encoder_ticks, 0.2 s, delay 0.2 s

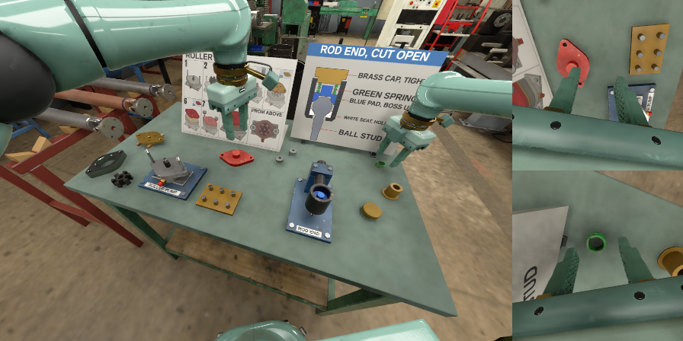R joints -52 118 46 78 132 -88 -62, 529 -495 43, 0 0 -100, -99 -11 0, 50. L joints 123 0 -104 61 149 -108 139, 563 -16 171, 0 0 -100, -72 69 0, 43. Torso joints 250. Base. Camera 183 -12 423, 67 -10 -73, -14 -99 0
1460,3386,2576,2931,3555,1049,1339,50,3442,2047,866,2738,3745,819,3627,43,250,0,0,2048

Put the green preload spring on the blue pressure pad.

1444,3392,2576,2930,3547,1069,1334,50,3441,2046,866,2736,3745,819,3626,43,250,0,0,2048
